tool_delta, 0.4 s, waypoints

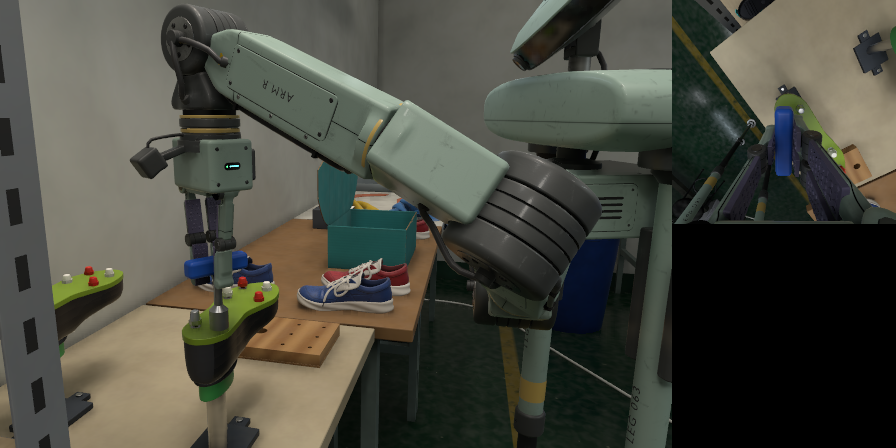R -136 172 570, 0 100 0, -68 0 74, 16. Camera 420, 0 21 98, 100 0 0

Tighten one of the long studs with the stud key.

R500500500500500604484
